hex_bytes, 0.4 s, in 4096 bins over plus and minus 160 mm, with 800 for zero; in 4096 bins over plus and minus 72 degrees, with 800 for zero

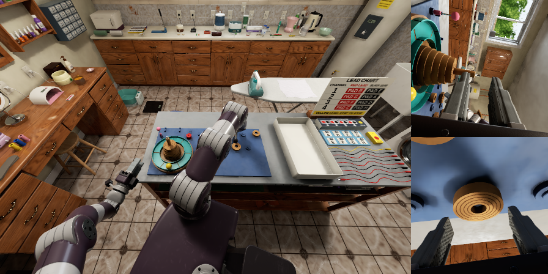R 183 793 675, -7 85 52, -99 0 -12, 77. L -337 660 349, 29 0 96, 0 -100 0, 28. Base. Head -69 52. Camera 854, 0 79 61, 100 0 0

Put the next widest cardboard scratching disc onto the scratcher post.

84480786980780380D35D800800800800800800B31800800800800800
